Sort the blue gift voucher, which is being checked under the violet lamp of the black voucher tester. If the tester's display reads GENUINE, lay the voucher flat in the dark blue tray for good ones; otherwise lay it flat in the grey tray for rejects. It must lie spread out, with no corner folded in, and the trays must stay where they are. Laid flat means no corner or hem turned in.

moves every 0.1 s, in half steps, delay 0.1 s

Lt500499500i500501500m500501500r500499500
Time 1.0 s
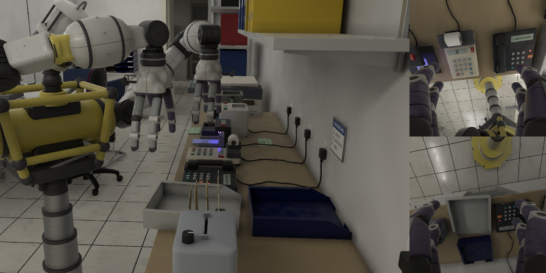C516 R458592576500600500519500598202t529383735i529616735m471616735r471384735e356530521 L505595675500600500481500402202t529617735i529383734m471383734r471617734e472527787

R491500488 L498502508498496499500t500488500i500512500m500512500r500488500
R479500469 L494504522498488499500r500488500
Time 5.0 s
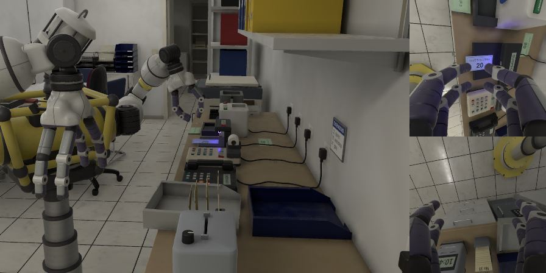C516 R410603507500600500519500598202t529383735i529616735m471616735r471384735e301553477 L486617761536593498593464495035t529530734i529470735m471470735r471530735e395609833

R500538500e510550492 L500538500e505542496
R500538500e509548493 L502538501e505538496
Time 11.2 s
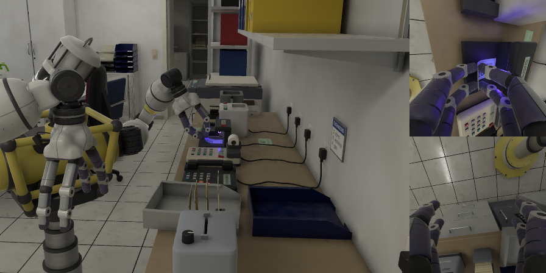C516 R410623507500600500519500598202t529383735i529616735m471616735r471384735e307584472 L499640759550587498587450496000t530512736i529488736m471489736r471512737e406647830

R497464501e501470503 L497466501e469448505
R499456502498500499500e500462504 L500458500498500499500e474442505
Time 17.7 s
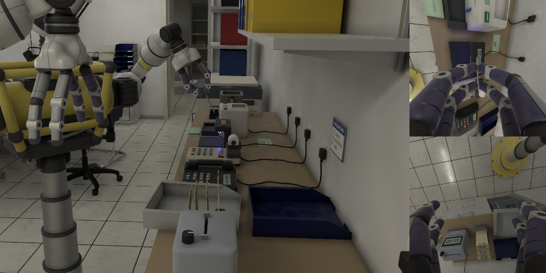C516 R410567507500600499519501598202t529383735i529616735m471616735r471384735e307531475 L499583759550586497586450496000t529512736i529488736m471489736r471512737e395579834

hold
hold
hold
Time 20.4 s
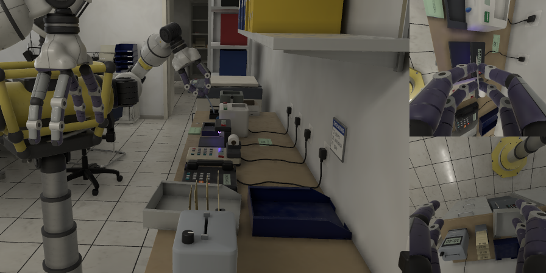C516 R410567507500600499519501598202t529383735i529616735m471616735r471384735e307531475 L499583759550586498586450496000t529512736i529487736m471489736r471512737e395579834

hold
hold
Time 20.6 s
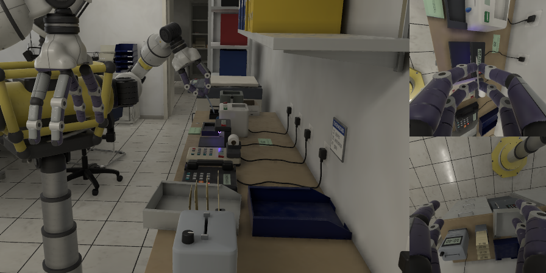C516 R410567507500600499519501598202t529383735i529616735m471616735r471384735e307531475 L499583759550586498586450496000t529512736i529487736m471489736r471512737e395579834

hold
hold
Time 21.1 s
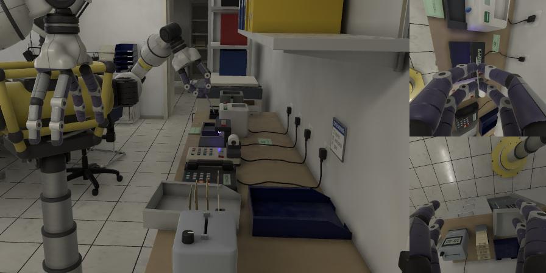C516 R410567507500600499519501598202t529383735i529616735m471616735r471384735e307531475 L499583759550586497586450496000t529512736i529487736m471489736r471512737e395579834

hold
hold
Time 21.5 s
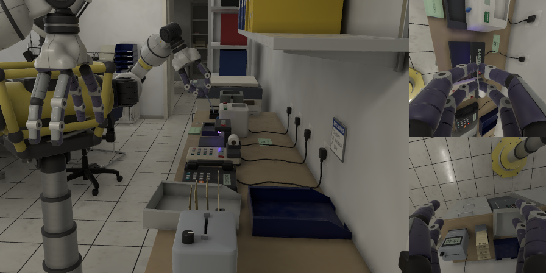C516 R410567507500600499519501598202t529383735i529616735m471616735r471384735e307531475 L499583759550586498586450496000t529512736i529487736m471489736r471512737e395579834

hold
hold
hold
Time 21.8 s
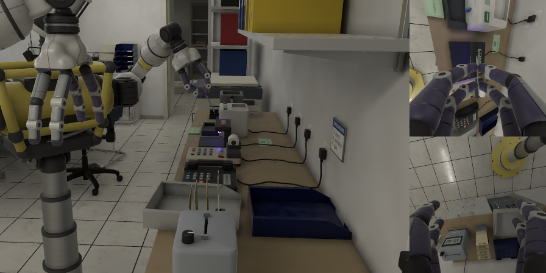C516 R410567507500600499519501598202t529383735i529616735m471616735r471384735e307531475 L499583759550586498586450496000t529512736i529487736m471489736r471512737e395579834

hold
hold
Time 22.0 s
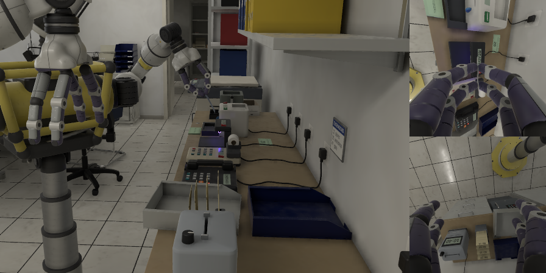C516 R410567507500600499519501598202t529383735i529616735m471616735r471384735e307531475 L499583759550586498586450496000t529512736i529487736m471489736r471512737e395579834

hold
hold
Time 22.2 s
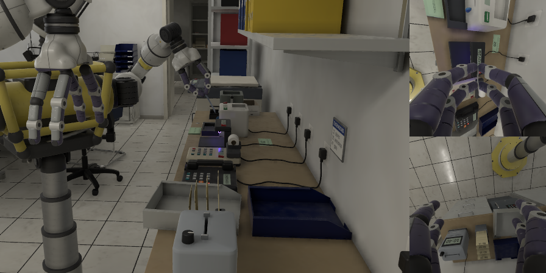C516 R410567507500600499519501598202t529383735i529616735m471616735r471384735e307531475 L499583759550586498586450496000t529512736i529487736m471489736r471512737e395579834

hold
hold
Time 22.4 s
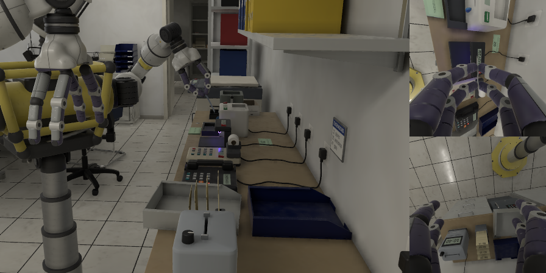C516 R410567507500600499519501598202t529383735i529616735m471616735r471384735e307531475 L499583759550586498586450496000t529512736i529487736m471489736r471512737e395579834

hold
hold
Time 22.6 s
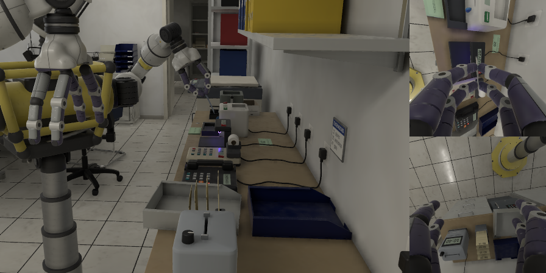C516 R410567507500600499519501598202t529383735i529616735m471616735r471384735e307531475 L499583759550586498586450496000t529512736i529487736m471489736r471512737e395579834

hold
hold
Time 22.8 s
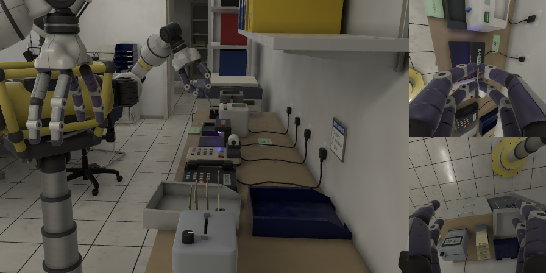C516 R410567507500600499519501598202t529383735i529616735m471616735r471384735e307531475 L499583759550586497586450496000t529512736i529487736m471489736r471512737e395579834

hold
hold
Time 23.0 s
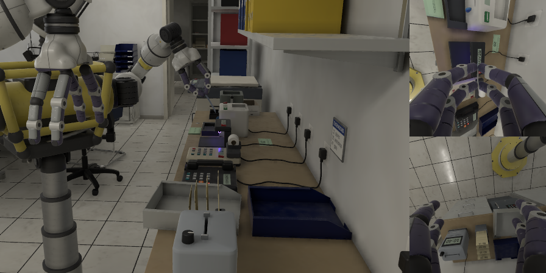C516 R410567507500600499519501598202t529383735i529616735m471616735r471384735e307531475 L499583759550586497586450496000t529512736i529487736m471489736r471512737e395579834

hold
hold
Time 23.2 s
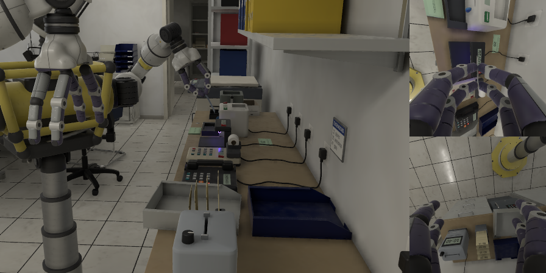C516 R410567507500600499519501598202t529383735i529616735m471616735r471384735e307531475 L499583759550586498586450496000t529512736i529487736m471489736r471512737e395579834

hold
hold
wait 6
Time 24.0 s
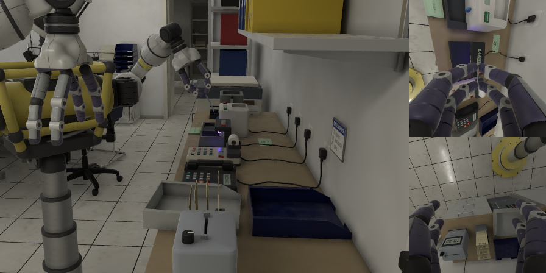C516 R410567507500600499519501598202t529383735i529616735m471616735r471384735e307531475 L499583759550586498586450496000t529512736i529487736m471489736r471512737e395579834

hold
hold
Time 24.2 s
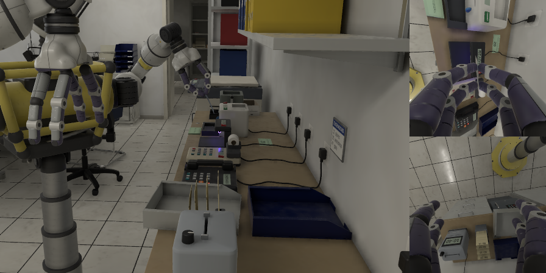C516 R410567507500600499519501598202t529383735i529616735m471616735r471384735e307531475 L499583759550586497586450496000t529512736i529487736m471489736r471512737e395579834

hold
hold
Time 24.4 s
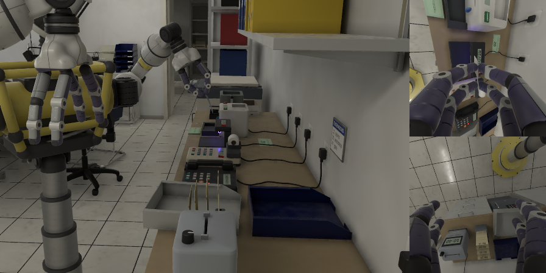C516 R410567507500600499519501598202t529383735i529616735m471616735r471384735e307531475 L499583759550586498586450496000t529512736i529487736m471489736r471512737e395579834

hold
hold
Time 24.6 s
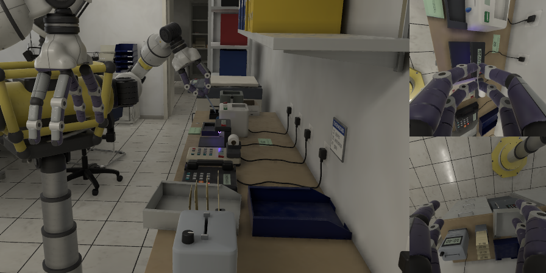C516 R410567507500600499519501598202t529383735i529616735m471616735r471384735e307531475 L499583759550586498586450496000t529512736i529487736m471489736r471512737e395579834

hold
hold
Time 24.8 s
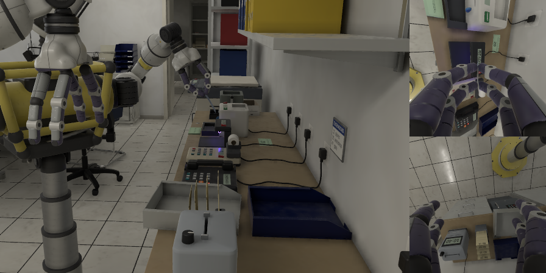C516 R410567507500600499519501598202t529383735i529616735m471616735r471384735e307531475 L499583759550586497586450496000t529512736i529487736m471489736r471512737e395579834

hold
hold
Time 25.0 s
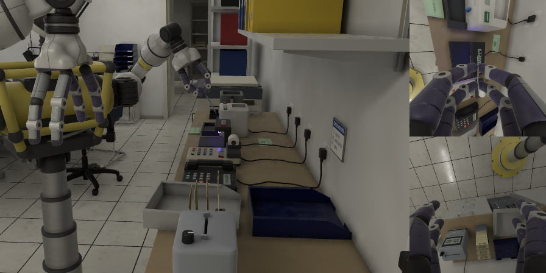C516 R410567507500600499519501598202t529383735i529616735m471616735r471384735e307531475 L499583759550586497586450496000t529512736i529487736m471489736r471512737e395579834

hold
hold
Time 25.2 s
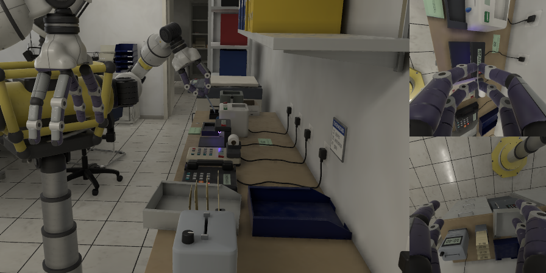C516 R410567507500600499519501598202t529383735i529616735m471616735r471384735e307531475 L499583759550586497586450496000t529512736i529487736m471489736r471512737e395579834

hold
hold
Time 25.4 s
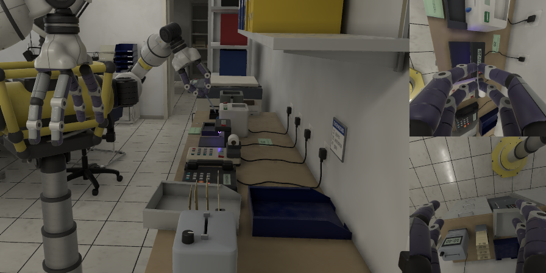C516 R410567507500600499519501598202t529383735i529616735m471616735r471384735e307531475 L499583759550586497586450496000t529512736i529487736m471489736r471512737e395579834

hold
hold
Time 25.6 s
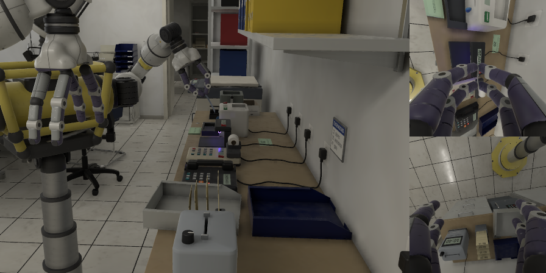C516 R410567507500600499519501598202t529383735i529616735m471616735r471384735e307531475 L499583759550586497586450496000t529512736i529487736m471489736r471512737e395579834

hold
hold
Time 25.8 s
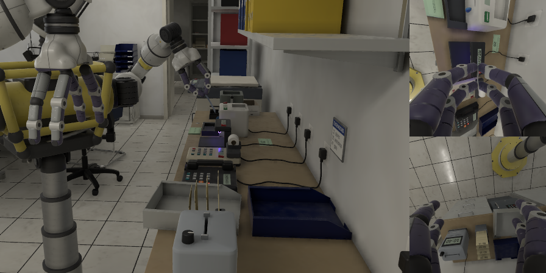C516 R410567507500600499519501598202t529383735i529616735m471616735r471384735e307531475 L499583759550586498586450496000t529512736i529487736m471489736r471512737e395579834

hold
hold
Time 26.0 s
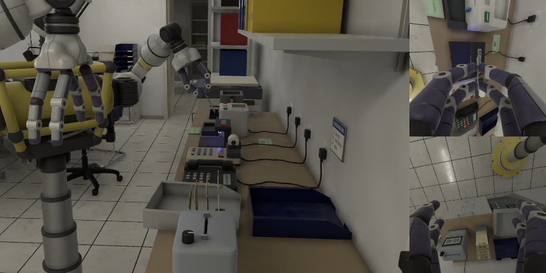C516 R410567507500600499519501598202t529383735i529616735m471616735r471384735e307531475 L499583759550586497586450496000t529512736i529487736m471489736r471512737e395579834

hold
hold
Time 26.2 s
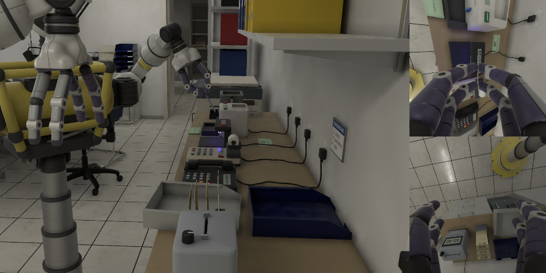C516 R410567507500600499519501598202t529383735i529616735m471616735r471384735e307531475 L499583759550586498586450496000t529512736i529487736m471489736r471512737e395579834

hold
hold
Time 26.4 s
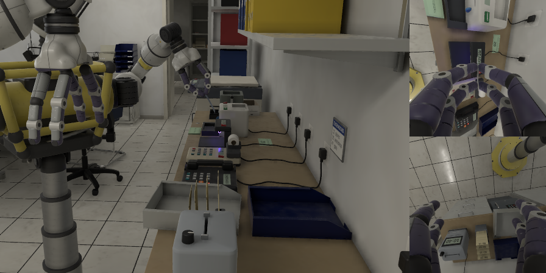C516 R410567507500600499519501598202t529383735i529616735m471616735r471384735e307531475 L499583759550586498586450496000t529512736i529487736m471489736r471512737e395579834

hold
hold
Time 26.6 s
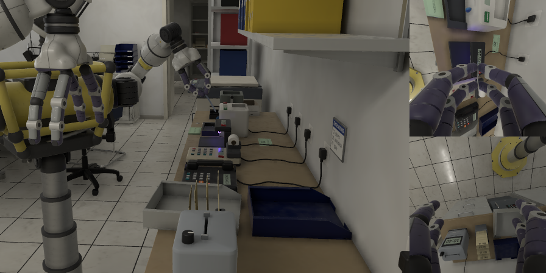C516 R410567507500600499519501598202t529383735i529616735m471616735r471384735e307531475 L499583759550586497586450496000t529512736i529487736m471489736r471512737e395579834

hold
hold
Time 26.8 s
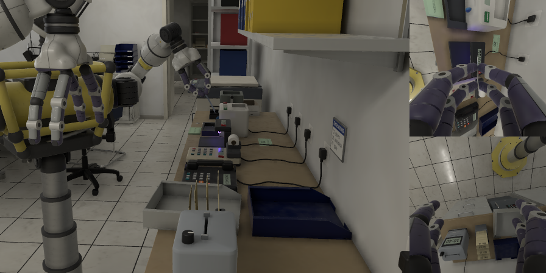C516 R410567507500600499519501598202t529383735i529616735m471616735r471384735e307531475 L499583759550586498586450496000t530512736i529487736m471489736r471512737e395579834

hold
hold
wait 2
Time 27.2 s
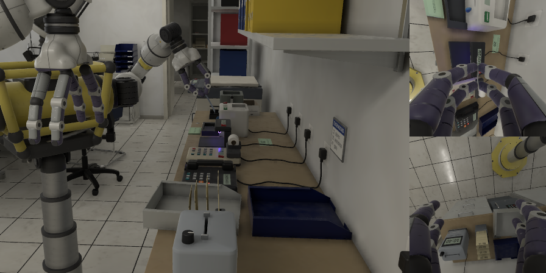C516 R410567507500600499519501598202t529383735i529616735m471616735r471384735e307531475 L499583759550586497586450496000t530512736i529487736m471489736r471512737e395579834

hold
hold
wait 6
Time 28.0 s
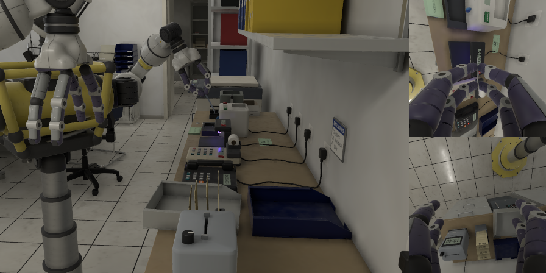C516 R410567507500600499519501598202t529383735i529616735m471616735r471384735e307531475 L499583759550586498586450496000t530512736i529487736m471489736r471512737e395579834

hold
hold
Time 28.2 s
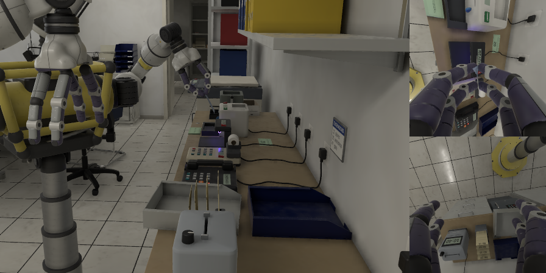C516 R410567507500600499519501598202t529383735i529616735m471616735r471384735e307531475 L499583759550586497586450496000t530512736i529487736m471489736r471512737e395579834

hold
hold
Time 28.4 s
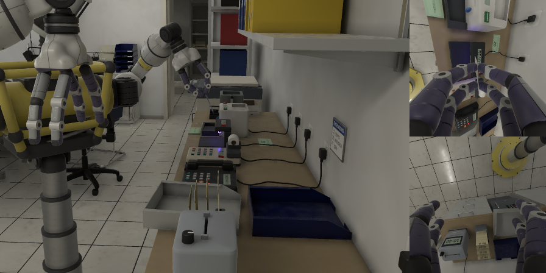C516 R410567507500600499519501598202t529383735i529616735m471616735r471384735e307531475 L499583759550586497586450496000t530512736i529487736m471489736r471512737e395579834

L519502483500510500500e562528502
L544504465500520500500e600540503
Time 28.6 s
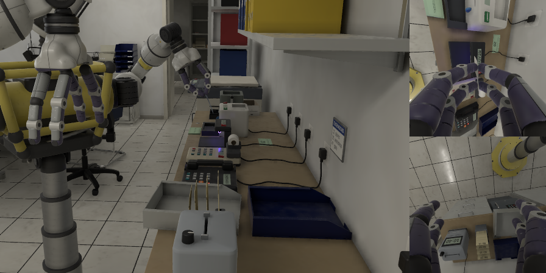C516 R410567507500600499519501598202t529383735i529616735m471616735r471384735e307531475 L499583759550586497586450496000t530512736i529487736m471489736r471512737e395579834

L566508451500528500500e602522500
R500502500 L572506440500532500500e589506499
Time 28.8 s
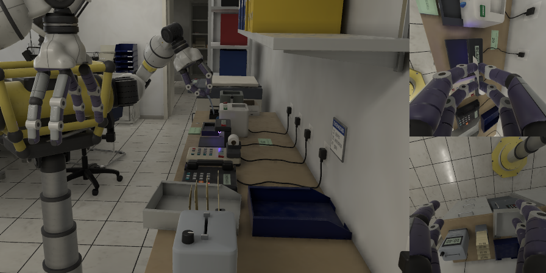C516 R410566507500600499519501598202t529383735i529616735m471616735r471384735e307530475 L504583756550586493585449490000t530512736i529487736m471489736r471512737e405584835

L578502434499536497500e574490497
L584506436499536495500e567488493
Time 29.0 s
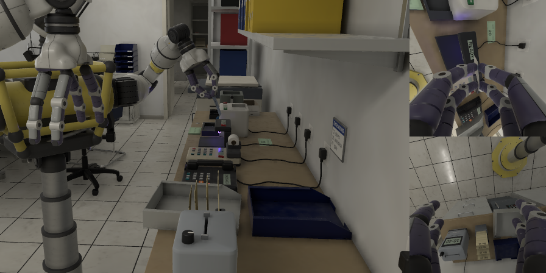C516 R410567507500600499519501598202t529383735i529616735m471616735r471384735e307530475 L511584749549586487584450480000t530512736i529487736m471489736r471512737e415585835

L582506435499536495500e572496491
L579506433498536492500e578508486
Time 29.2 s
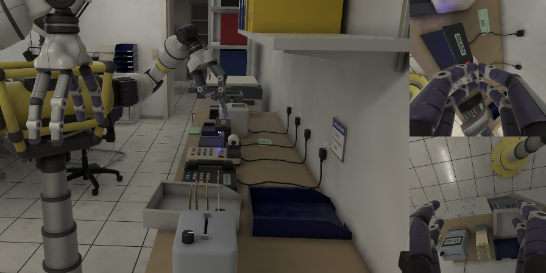C516 R410567507500600499519501598202t529383735i529616735m471616735r471384735e307530475 L520585742547586481580450468000t530512736i529487736m471489736r471512737e423582834

L574506425498534492500e579508484
L562506418497526494500e576496482
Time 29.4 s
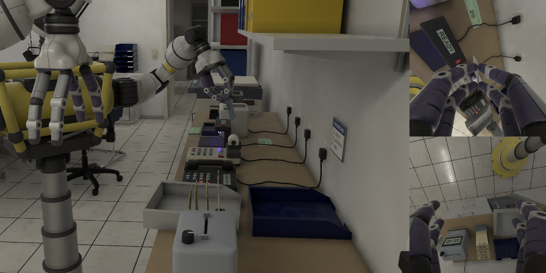C516 R410567507500600499519501598202t529383735i529616735m471616735r471384735e307531475 L528586735544586474575449458000t530512736i529487736m471489736r471512737e432582832

L530508406e568486482
L501512396499498495500e565480480
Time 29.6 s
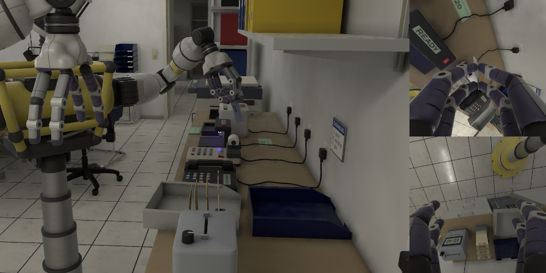C516 R410566507500600499519501598202t529383735i529616735m471616735r471384735e307530475 L535586726542585469569448451000t530512736i529487736m471489736r471512737e441581830

L484510393500490493500e567476477
L478512392499488495500e588486466
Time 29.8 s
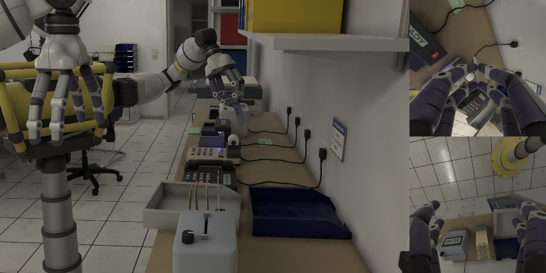C516 R410567507500600499519501598202t529383735i529616735m471616735r471384735e307531475 L536587716542585469569447451000t530512736i529487737m471489736r471512737e449579828

L479512393498490496500e597490457
L480512396497490498500e604486445
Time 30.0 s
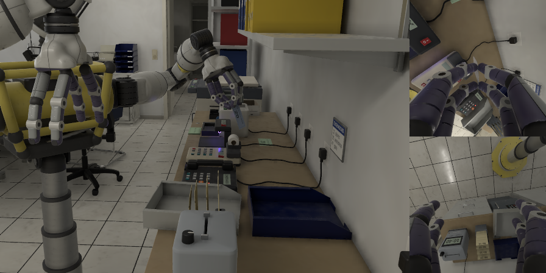C516 R410566507500600499519501598202t529383735i529616735m471616735r471384735e307530475 L534589704546584471571446454000t530512736i529487737m471489736r471512737e459576824

L480512396498490499500
R500500500 L480514396499492502500
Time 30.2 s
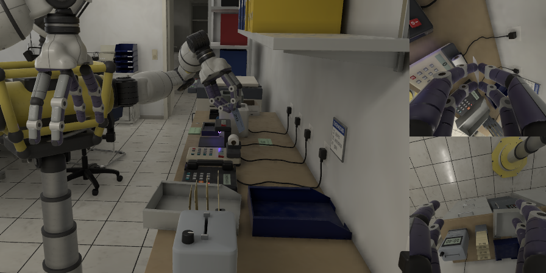C516 R410566507500600499519501598202t529383735i529616735m471616735r471384735e307530475 L532590693548583473572445458000t530512736i529487737m471489736r471512737e471574818

L481514394499494502500
L482512404497494501500
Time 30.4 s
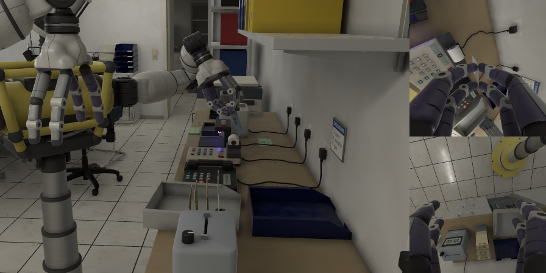C516 R410566507500600499519501598202t529383735i529616735m471616735r471384735e307530475 L530591682550583475573444461000t530512736i529487737m471489736r471512737e484572809

L481510405498492499500
L484510409500492500500
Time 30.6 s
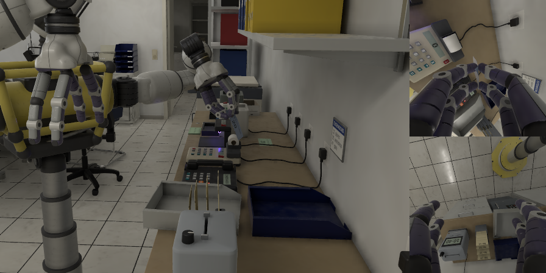C516 R410566507500600499519501598202t529383735i529616735m471616735r471384735e307530475 L528593671550583476575444464000t530512736i529487736m471489736r471512737e496571799

L482512404500492500500e599502363
L482512401500492500500e587488361
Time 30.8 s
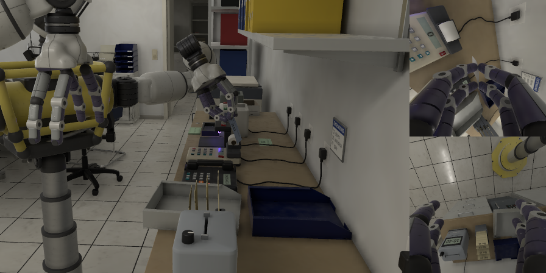C516 R410566507500600499519501598202t529383735i529616735m471616735r471384735e308530475 L526594662552583477575444467000t530512736i529487736m471489736r471512737e508572786

L481510398500492500500e572472361
L481512394500490500500e564468356
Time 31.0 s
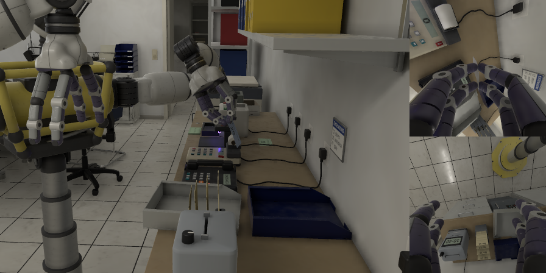C516 R410566507500600499519501598202t529383735i529616735m471616735r471384735e308530475 L525595651552582479577443469000t530512736i529487736m471489736r471512737e518571771

L479512393500490500500e553466355
L478512392498492499500e537452366
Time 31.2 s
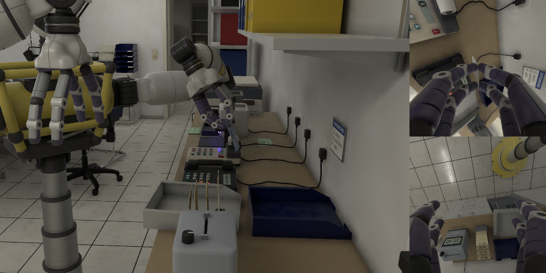C516 R410566507500600499519501598202t529383735i529616735m471616735r471384735e308530475 L523596640553583482578444472000t530512736i529487736m471489736r471512737e525567756

L478512395498492499500e521434382
L478512395497492498500e508422388
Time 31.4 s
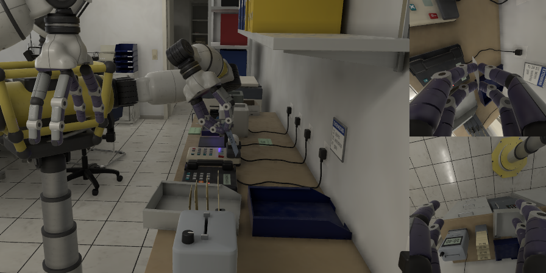C516 R410567507500600499519501598202t529383735i529616735m471616735r471384735e307530475 L521597629554583484579444475000t530512736i529487737m471489736r471512737e530562740

L478512395497492498500e497414391
L480510396496492500500e486406401
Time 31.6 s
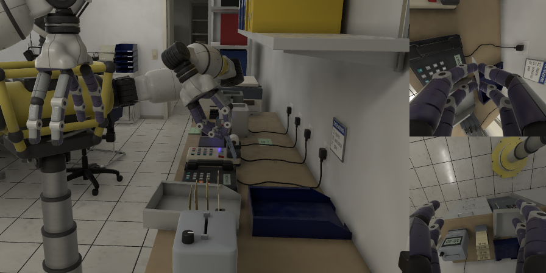C516 R410567507500600499519501598202t529383735i529616735m471616735r471384735e308530475 L519599617556582487579443479000t530512736i529487737m471489736r471512737e531554727

L479510397496492502500e476404402
L479510397495492501500e470414401
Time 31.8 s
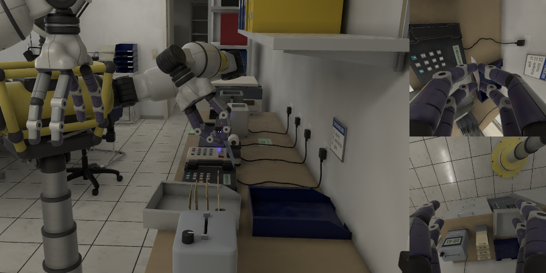C516 R410567507500600500519501598202t529383735i529616735m471616735r471384735e308530475 L517600606557581490580442482000t530512736i529487737m471489736r471512737e530543714

L480512396496492500500e475444400
L478514395496494500500e469448396
